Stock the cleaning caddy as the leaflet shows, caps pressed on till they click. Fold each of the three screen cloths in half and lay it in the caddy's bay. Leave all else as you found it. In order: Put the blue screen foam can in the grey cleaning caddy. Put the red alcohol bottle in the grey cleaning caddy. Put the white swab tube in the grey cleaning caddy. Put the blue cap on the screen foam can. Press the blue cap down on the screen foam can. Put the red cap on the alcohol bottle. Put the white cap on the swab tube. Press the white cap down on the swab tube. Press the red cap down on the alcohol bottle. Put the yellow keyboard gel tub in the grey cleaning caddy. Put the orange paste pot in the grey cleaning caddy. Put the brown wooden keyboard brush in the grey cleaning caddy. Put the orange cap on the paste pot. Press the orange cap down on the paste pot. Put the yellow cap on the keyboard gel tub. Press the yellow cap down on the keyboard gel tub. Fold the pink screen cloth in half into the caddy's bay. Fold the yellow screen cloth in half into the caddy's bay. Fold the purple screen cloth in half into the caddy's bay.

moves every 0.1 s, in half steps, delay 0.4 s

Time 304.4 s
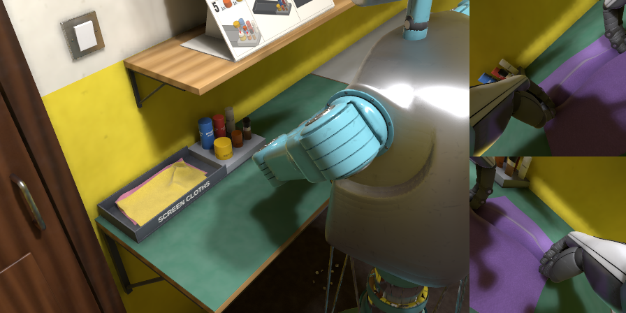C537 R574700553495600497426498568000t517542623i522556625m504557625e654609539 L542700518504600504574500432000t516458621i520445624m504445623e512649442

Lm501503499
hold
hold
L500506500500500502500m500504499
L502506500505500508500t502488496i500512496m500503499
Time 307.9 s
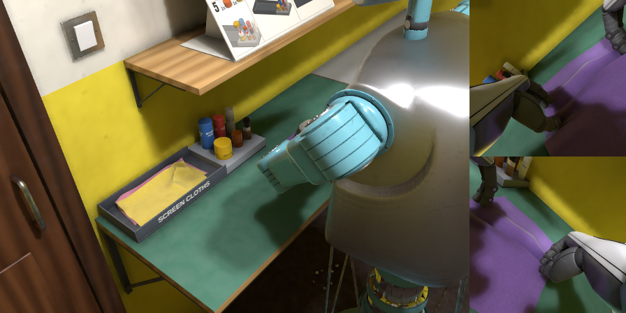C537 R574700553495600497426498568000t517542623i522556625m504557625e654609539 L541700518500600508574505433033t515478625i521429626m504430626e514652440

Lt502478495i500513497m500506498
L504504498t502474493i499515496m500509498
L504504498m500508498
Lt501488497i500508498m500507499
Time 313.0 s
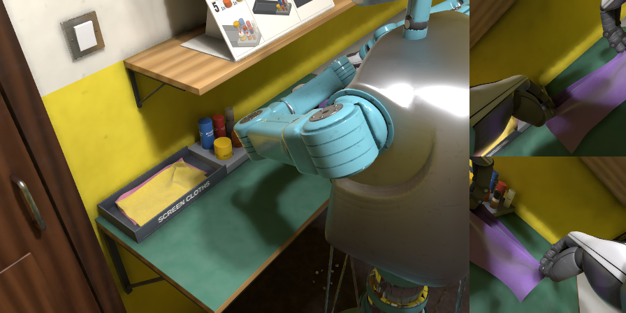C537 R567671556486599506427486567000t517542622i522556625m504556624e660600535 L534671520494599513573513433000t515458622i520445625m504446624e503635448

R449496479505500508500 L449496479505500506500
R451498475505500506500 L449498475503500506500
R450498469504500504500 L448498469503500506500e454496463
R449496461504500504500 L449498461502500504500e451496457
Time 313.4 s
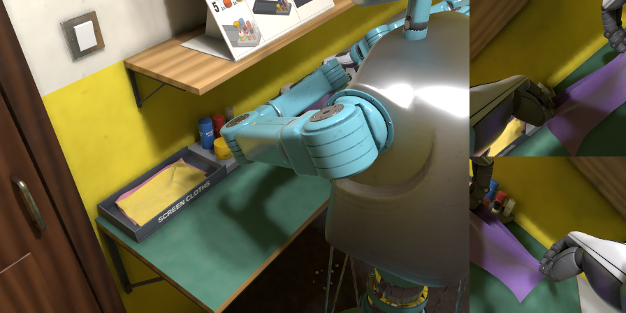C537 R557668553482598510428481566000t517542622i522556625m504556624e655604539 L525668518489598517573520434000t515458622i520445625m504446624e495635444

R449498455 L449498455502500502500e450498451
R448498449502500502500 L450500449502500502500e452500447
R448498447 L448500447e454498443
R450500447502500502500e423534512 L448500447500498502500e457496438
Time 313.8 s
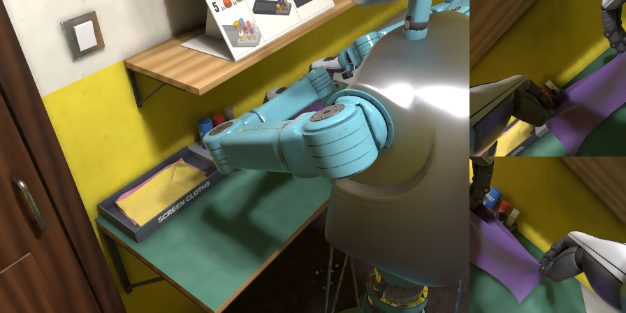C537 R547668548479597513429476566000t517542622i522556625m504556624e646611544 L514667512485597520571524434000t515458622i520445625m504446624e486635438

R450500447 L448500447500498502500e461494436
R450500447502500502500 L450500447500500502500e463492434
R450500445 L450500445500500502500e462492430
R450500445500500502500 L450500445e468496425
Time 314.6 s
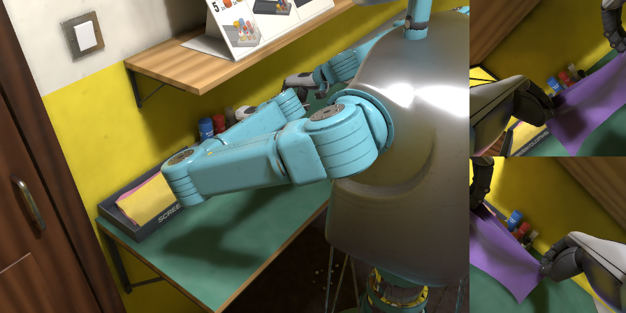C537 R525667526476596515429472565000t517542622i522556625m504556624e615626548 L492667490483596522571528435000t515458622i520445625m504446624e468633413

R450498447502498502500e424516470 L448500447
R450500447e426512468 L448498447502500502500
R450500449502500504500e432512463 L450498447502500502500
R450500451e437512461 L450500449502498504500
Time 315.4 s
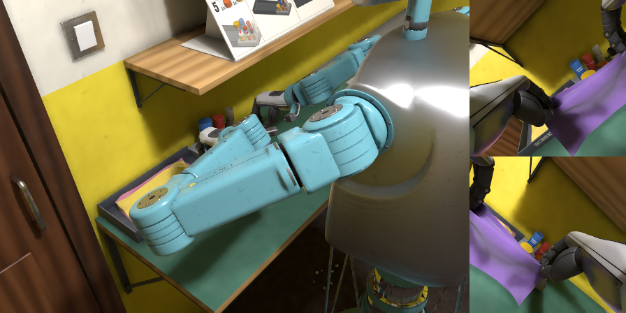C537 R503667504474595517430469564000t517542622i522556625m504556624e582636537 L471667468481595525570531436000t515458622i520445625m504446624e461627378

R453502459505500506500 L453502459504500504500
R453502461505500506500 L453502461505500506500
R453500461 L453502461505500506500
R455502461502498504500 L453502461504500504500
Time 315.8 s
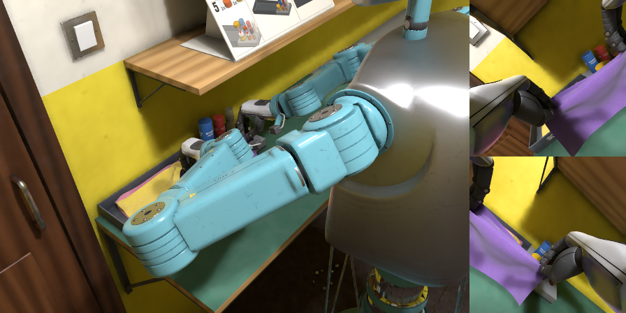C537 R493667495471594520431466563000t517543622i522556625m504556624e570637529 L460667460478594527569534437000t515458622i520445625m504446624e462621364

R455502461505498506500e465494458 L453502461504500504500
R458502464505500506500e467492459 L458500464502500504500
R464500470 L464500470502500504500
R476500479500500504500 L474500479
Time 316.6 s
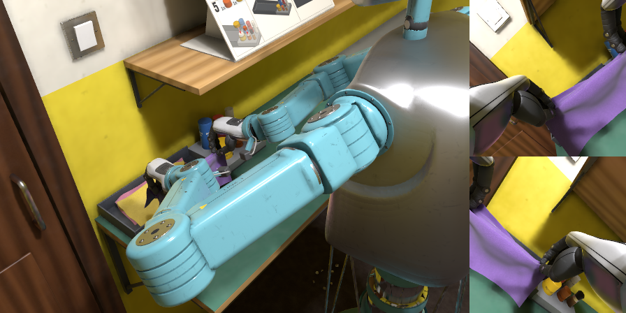C537 R475667480466591524433458562000t517543622i522556625m504556624e554637511 L442668444473591532567542439000t515458622i520445625m504446624e470612345

hold
hold
hold
hold
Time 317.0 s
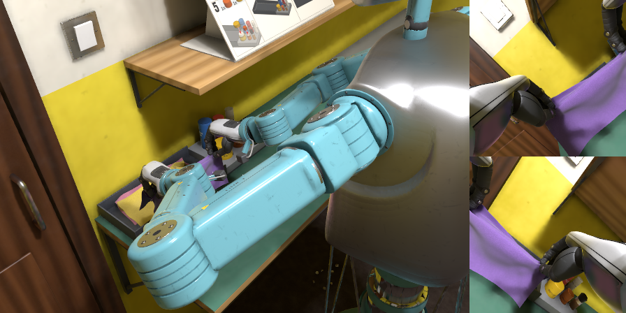C537 R473667479465590524433458561000t517543622i522556625m504556624e553637509 L440668443473590533567542439000t515458622i520445625m504446624e471611343

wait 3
R498498502502500500500 L498498502500500502500
R496494502502500502500 L496494502
R494488505504500504500 L494488505502500504500
R491482507504500504500 L491482507504500504500
R487478511505500506500 L487478511505500506500
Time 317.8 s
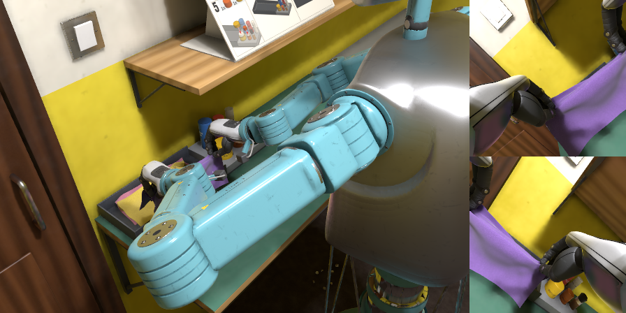C537 R473667479465590524433458561000t517543622i522556625m504556624e553637509 L440668443472590533567542439000t515458622i520445625m504446624e471611343

R485476514505500508500 L485476514507500507500
R480480520507500507500 L480480518507500507500
R475484525507500507500 L474484523507500507500
R467490530507500505500e495484507 L467490530507500507500
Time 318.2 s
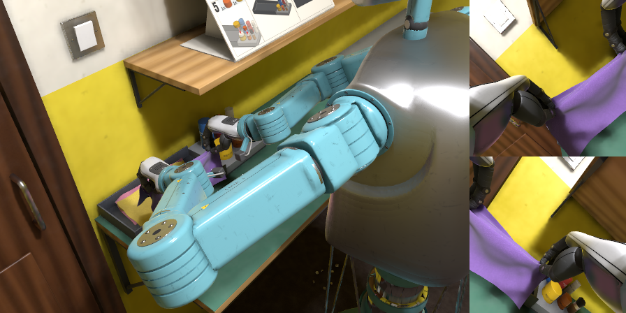C537 R471664480463589527434455560000t517543622i522556625m504556624e552636509 L439665445470589535566545440000t515458622i520445625m504446624e471610343

R463494534505500508500e495484507 L463496534507500507500
R460498537505500508500e494488505 L460498537505498506500e482512534
R458502539507500507500e496492500 L458500537505498506500
R458502537507500505500e496492496 L458502537505500508500
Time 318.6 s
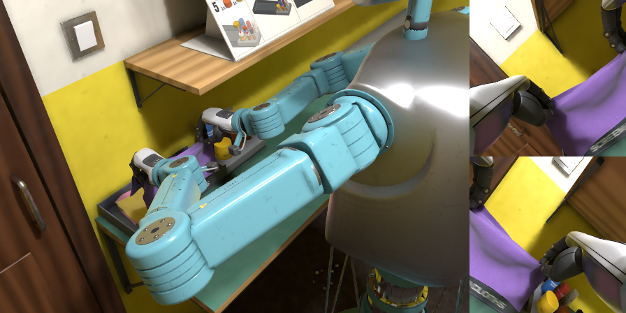C537 R467660485459586531437448558000t517543622i522556625m504555624e552634510 L434661449466586539563552442000t515458622i520445625m504446624e470611345

R462504534505500506500e496494496 L462504534505500508500
R465506532505500506500e496496496 L465506532505500506500
R467508530505500506500e495496494 L467508530504500504500
R469508528 L467508528504500504500
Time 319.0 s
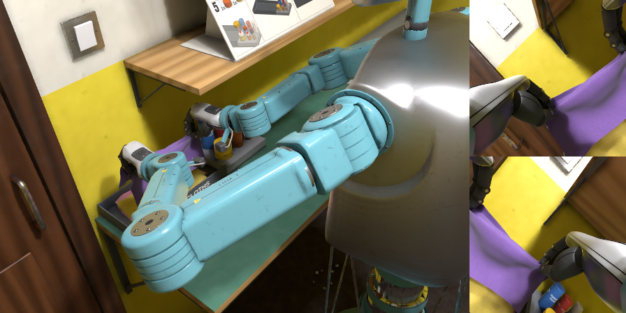C537 R458660493455582535439443556000t517543622i522556625m504555624e550631511 L425660457462582542561556444000t515458622i520445625m504446624e466614352

R471508527502500504500 L469508528504500504500
R471508527502500504500 L471510525504500504500
R473510525502498504500 L473510525502500504500
R474510523502498504500 L474508523502500504500
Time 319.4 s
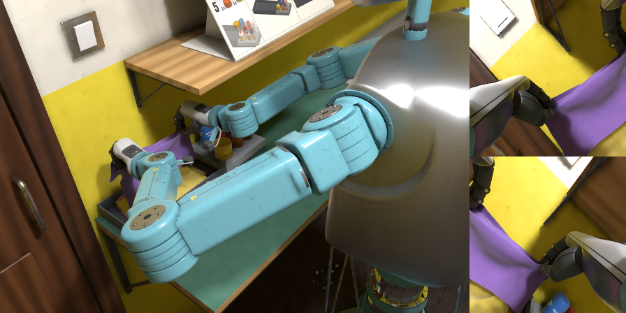C537 R450661500452579537441439554000t517543622i522556625m504555624e549630509 L418661464459580544559560446000t515458622i520445625m504446624e463618359

R478508521502500504500 L478506521502500504500
R483504514 L483506514
R491504509502500502500 L489504509
R496502504
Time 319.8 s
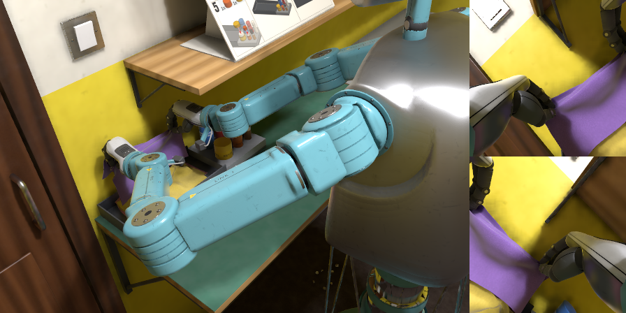C537 R444663505450578538442437552000t517543622i522556625m504555624e548630507 L412663469457578546557563447000t515458622i520445625m504446624e462622365

hold
hold
L500500500
R500500502
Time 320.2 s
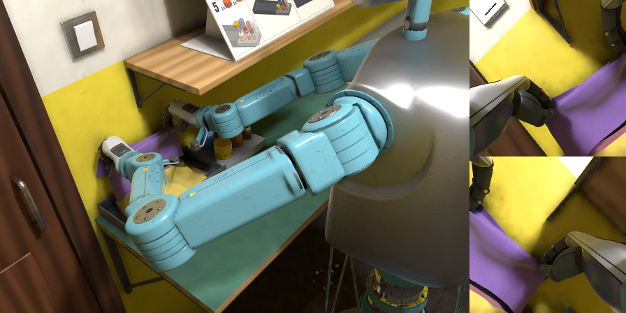C537 R441664508449576540444435551000t517543622i522556625m504555624e547630504 L409664472456577547556564448000t515458622i520445625m504446624e462624369

hold
hold
hold
hold
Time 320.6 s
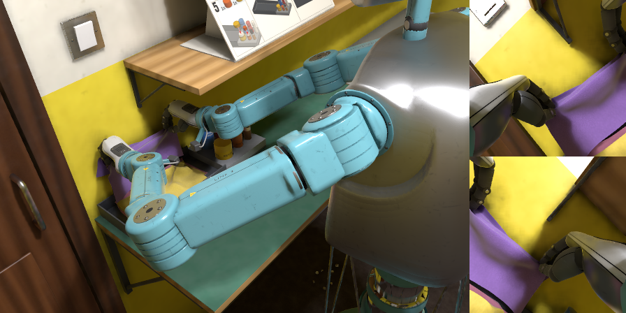C537 R441664508449576540444435551000t517543622i522556625m504555624e546630504 L409664472456577547556564448000t515458622i520445625m504446624e462624369

R500500500
hold
hold
R500502500 L500502500
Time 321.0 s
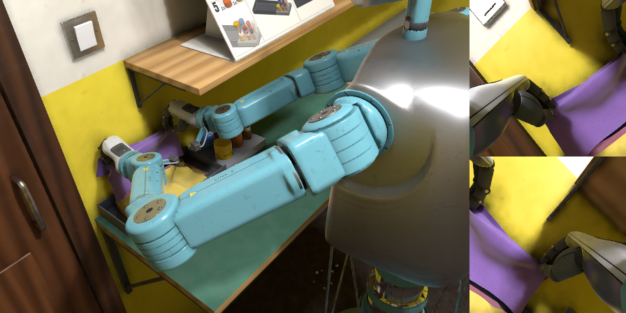C537 R441664508449576540444435551000t517543622i522556625m504555624e547630504 L409664472456577547556564448000t515458622i520445625m504446624e462624369

R500504500498500498500 L500504500
R500510500 L500508500
R498512500498500498500 L498512500498500498500
R500516500498500498500 L498516500498500496500
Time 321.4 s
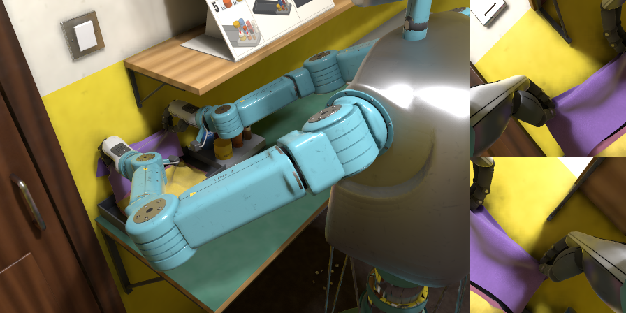C537 R441664508449576540444435551000t517543622i522556625m504555624e546630504 L409664472456577547556564448000t515458622i520445625m504446624e462624369

R500518500498500496500 L500518500498500496500
R502518498495500492500 L504518498495500494500
R503516494491500491500 L506516495491500491500
R509514493489500489500 L507514491489500487500
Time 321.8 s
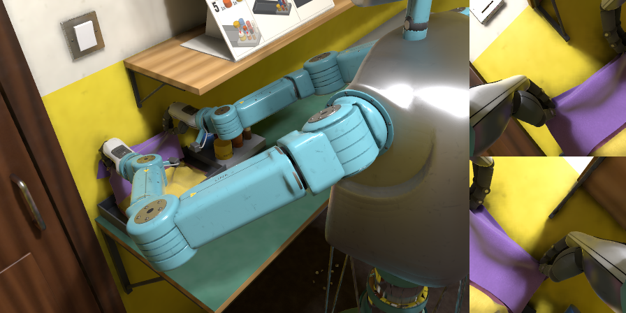C537 R441666508450577539443437552000t517543622i522556625m504555624e546630503 L408666473457577547557563447000t515458622i520445625m504446624e462625370

R511514491486500485500 L509516491486500485500e490470503
R513514491486500483500 L511516489486500483500
R513516489486500483500e498492504 L513514487486498483500
R515518488486500485500 L515518486486500485500
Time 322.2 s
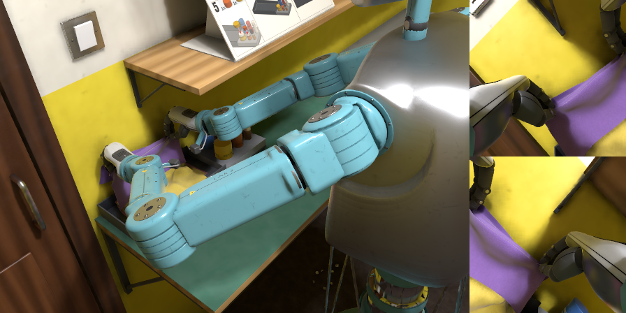C537 R442670507454582535440442555000t517543622i522556625m504555624e546631502 L409670472461582543560558445000t515458622i520445625m504446624e462625370

R515518486486500485500 L515518488487500487500
R515522486489500487500 L515520486487500487500
R515522486489500487500 L517522486489500487500
R517522486489500487500 L517524486489500487500
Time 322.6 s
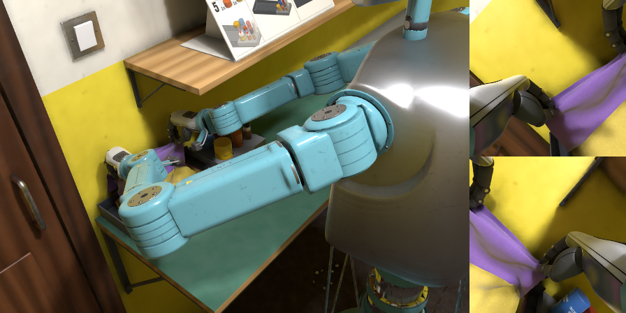C537 R445674505464589526434455560000t517543622i522556625m504555624e547630503 L412674469471589534566545440000t515458622i520445625m504446624e460619371

R517522486489500487500 L517522486489500487500
R517524486491500489500 L515522486489500489500
R515522486491500489500 L515522486491500489500
R517522486491500491500 L517522486491500489500i500515494
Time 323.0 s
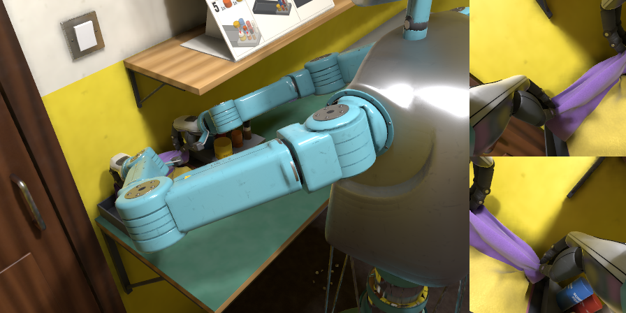C537 R448678502472594518430467564000t517543622i522556625m504555624e547631504 L416679466479594526570533436000t515458622i520445625m504446624e459616371

R517522486491500491500 L516520484491500491500
R517522486493500491500e500500500 L516520484493500493500t502483493
R515518486493500493500e498494502 L515520486493500493500m501506498
R513516489493500493500e498494502 L513518487493500493500
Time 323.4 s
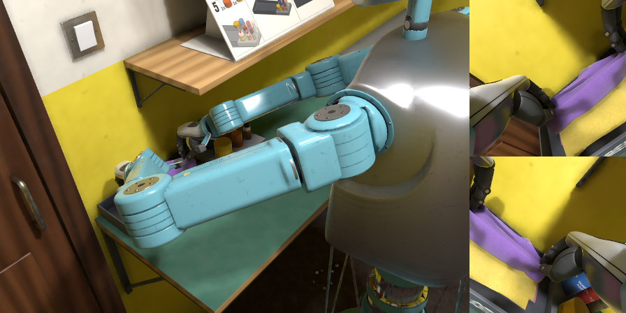C537 R452683498480597511428478566000t517543622i522556625m504555624e548632503 L419683463487597519572522434000t515458622i520445625m504446624e459615371

R513516491495500492500e498498502 L511514489493500493500t503483493
R509512491495500494500e498500502 L511512491495500494500t502482493i497513494m500506497
R507508491496500496500e500502500 L507510493498500496500
R506504495 L506506495498500496500
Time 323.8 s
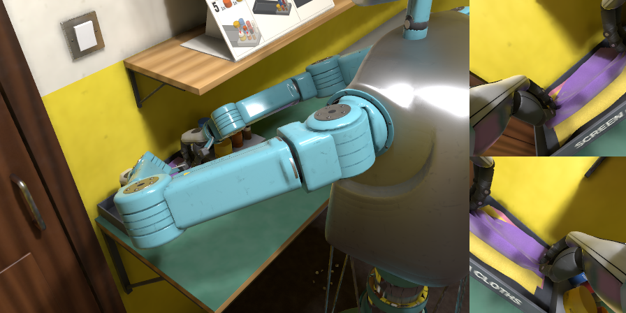C537 R455688495486599506427485567000t517543622i522556625m504555624e548633504 L423688459493599514573515433000t515458622i523448625m504447624e459614371

R506504497498500498500 L504504496i499515494m500507497
hold
Lt504482492
Lt503481492m501507497
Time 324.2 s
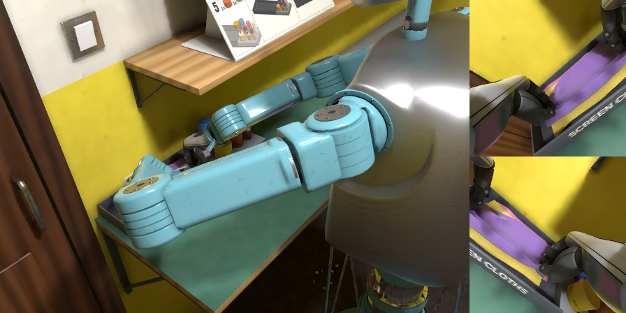C537 R457690493489599503426490567000t517543622i522556625m504555624e548633504 L425690457496599511573510433000t514458623i521447625m504446625e459614371

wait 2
Li497513494
hold
Lt503480491m501508496
R502500498 L502500498i500514493
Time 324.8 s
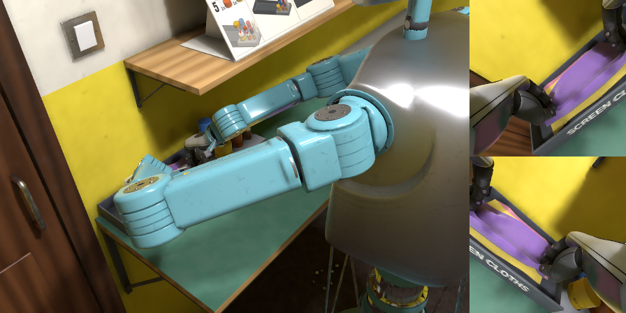C537 R458690493490599502426491567000t517543622i522556625m504555624e548633504 L425691457497599510574509433000t515458623i522449625m504447625e459614371

R504498498 L504498498
R506498495500500498500 L506498495498500500500
R507496493 L507496493498500498500i497509496
R507496493 L507496493t503484493
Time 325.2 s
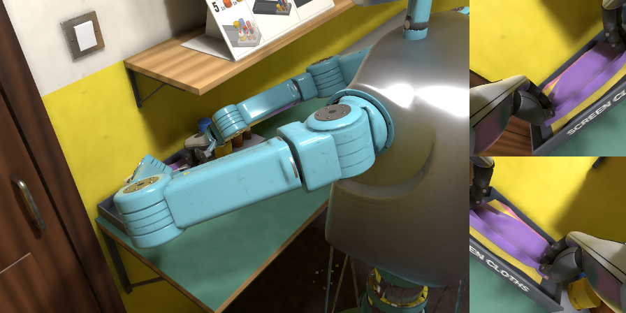C537 R458690493490599502426491567000t517543622i522556625m504555624e548633504 L425690457497599510574509433000t512458623i519449625m504446625e459614371

R508498495498500498500 L507496493
R506498495 L506498495
R504498496 L504500496
hold
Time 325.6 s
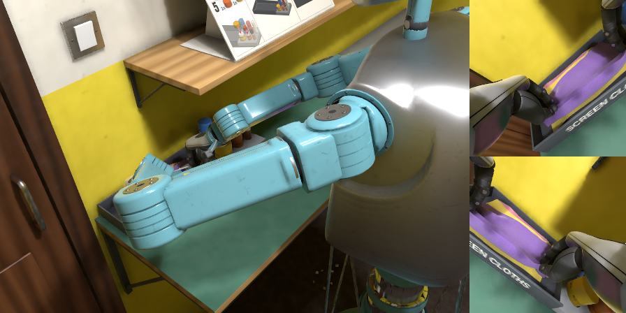C537 R459690492490600502426492567000t517543622i522556625m504555624e548633504 L427690456498600509574508433000t514455622i524453623m505446626e459614370

hold
Rt500516493m501495498 Lt504484493i497511495
Rt500511496i498489496m501497499 Lt503487494i497508496m500507496
Rt499508497i499492497m500498499 L498498500t502497499i497501499m500503498
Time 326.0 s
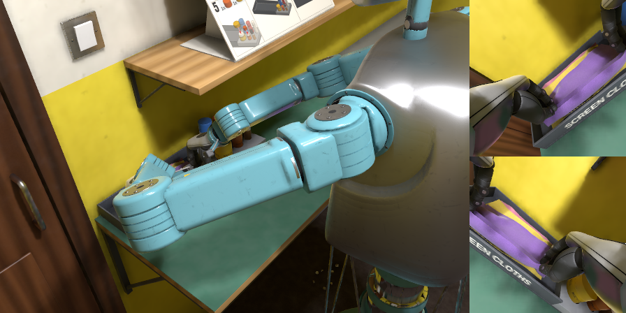C537 R460689491491600501426493567000t517543622i522556625m504555624e549633505 L428690455498600509574508433000t514454622i523452624m505446626e459613368

Rt499505499i499493498m500499500 Lt501506501i497493501m499499499
Rt499503499i499495498 Lt501508502i499492501m500498499
Rt499501500i499496499 Lt502508502i499493501m500498500
Rm500499500
R498498502t499500500i500498499m500501500 L500498502t501506501i500495501m500495501
Rt499498501i500499500m500502501 Lt500502500i500499500m500498500
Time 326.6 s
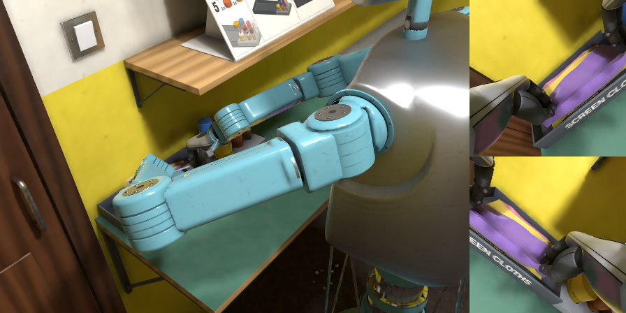C537 R460689491491600501426493567000t517543623i521556625m504555624e549633505 L428689455498600509574508433000t513457622i521449624m504446625e459613368

R498496502t499491501i500507500m500508501 L498496502t500505500i500495500m500494500
R498494500t499494501i500503501m500503501 L498496502t500501500i500499500m500499500
R498494502t499491500i500507500m500506500 L498494502t500506500i500494500m500494500
R498494502t500498500i500501500m500501500 L498494502t500501500i500499500m500499500
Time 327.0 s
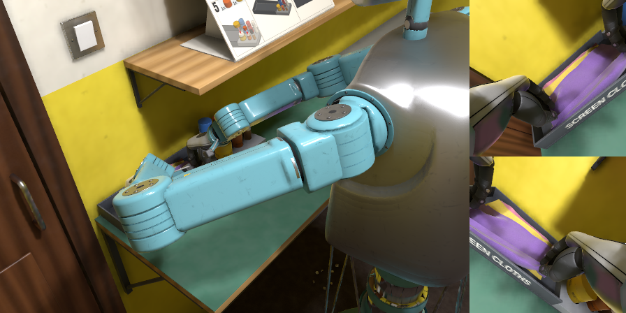C537 R460689491491600501426493567000t516541623i521555625m504555624e549633505 L428689455498600509574508433008t515465624i521442626m504442625e459613368

R500490502t500494500i500506500m500506500 L500490500t500506500i500494500m500494500
R500484500502500502500t500499500i500501500m500501500 L500486498t500501500i500499500m500499500
R502480498504500504500t500494500i500506500m500506500 L502482498502500502500t500506500i500494500m500494500
R502478498t500499500i500501500m500501500 L502478500502500504500t500501500i500499500m500499500
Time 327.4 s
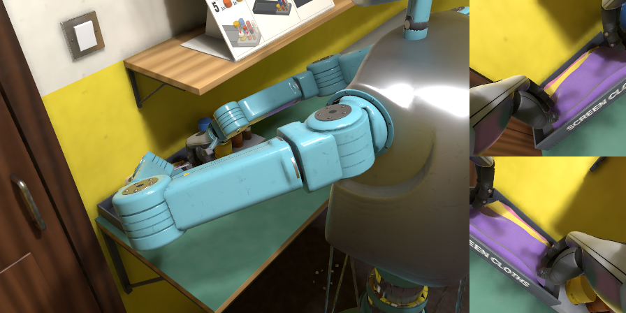C537 R460688491491600501426493567012t515533624i521560625m504560625e549633505 L427688455498600509574508433015t515468624i521438625m504438625e459613369

R504476496503500506500t500494500i500506500m500506500e500488514 L504476498505500506500t500506500i500494500m500494500
R508476495503500508500t500499500i500501500m500501500e502486520 L508474495509500505500t500501500i500499500m499500500e506488479
R511476493503500512500t500493500i500506500m500506500e506490521 L509474489511500505500t500506500i500494500m500495500
R511474491504500514500t500499500i500501500m500501500 L511472489513502505500t500501500i500499500m500499500
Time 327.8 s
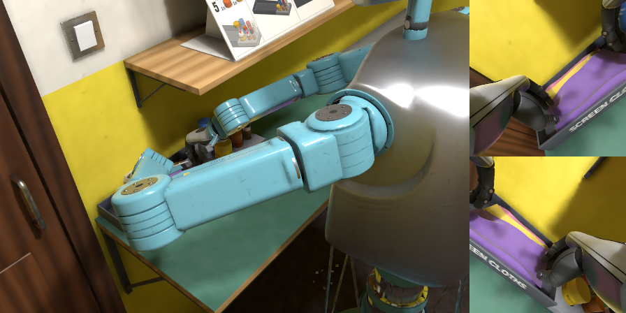C537 R460685491490599503426491567020t515529624i521564625m504565625e549632506 L427685455497599510574509433023t515472624i521434625m504434625e459612368

R511478491503500512500t500494500i500506500m500506500 L509478489512502503500t500505500i500495500m500495500
R509482493503498508500t500495500i500505500m500505500 L507484493508502503500m500496500
L506490495506500501500
R502496498500500502500
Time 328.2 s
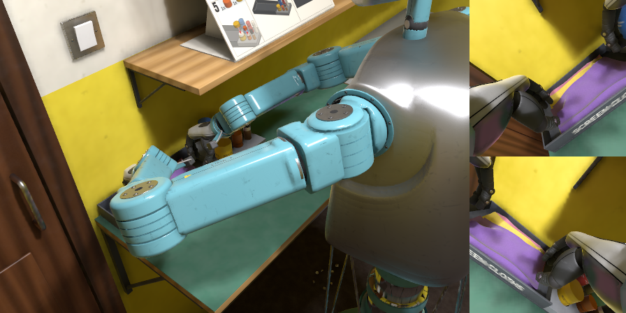C537 R461679490483598505427484567029t515525624i521569625m504569625e549630510 L429679454493598516573516434031t515476624i521430626m504430625e460610363

L500500500500500500500
hold
hold
R506498499t500498500i500501500m500501500 L502498496t501502500i500499500m500499500
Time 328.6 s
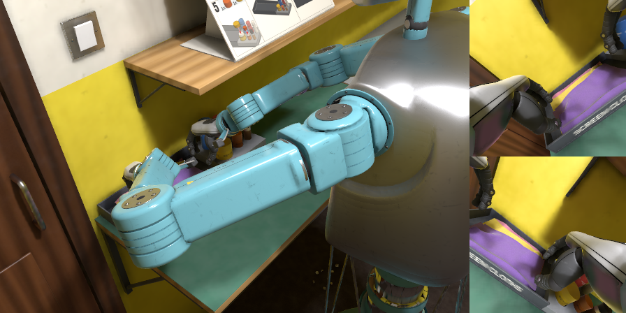C537 R463676489478597506428479566039t515520624i521574625m504574625e551630512 L430676453492597522572521434039t515480624i521426626m504426625e462609358

R512496499t500497500i500503500m500502500 L505496489i500498500
R524494497t500496500i500504500m500504500 L510492479t500505500i500496500m500496500
R534490496t501498500i500502500m500502500 L513490470t500502500i500498500m500498500
R544486493t501494500i500506500m500506500 L516486464t500507500i500493500m500493500
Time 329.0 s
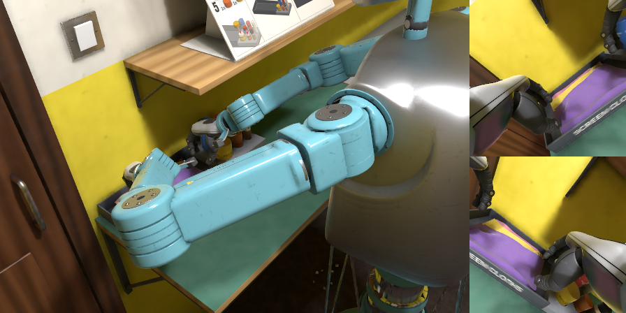C537 R463676489477597506428479566040t515520624i521574625m504575625e551630512 L430676453492597522572521434039t515480624i521426626m504425625e462609358

R550486495t500498500i500502500m500502500 L518486460t500502500i500498500m500498500
R554486496t500493500i500507500m500507500 L517486456t500507500i500493500m500494500
R557488502t500498500i500501500m500501500e524498532 L515486456t500502500i500499500m500499500
R559490510500500498500t500493500i500506500m500507500 L513488454t500507500i500494500m500494500
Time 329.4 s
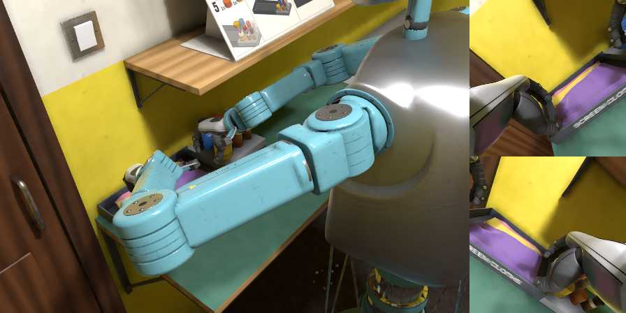C537 R468674488477597506428479566046t515516624i521578625m504578625e553630515 L432675448492597522572521434046t515483624i521423626m504422625e464608354

R562492517t500498500i500501500m500501500 L511490455t500502500i500499500m500498500
R565494525t500493500i500507500m500507500 L511492453498500498500t500507500i500493500m500493500
R568494529498500498500t500498500i500502500m500501500 L509492453t500502500i500498500m500498500
R568496531t500493500i500507500m500507500e549496545 L507494451498500498500t500507500i500493500m500493500
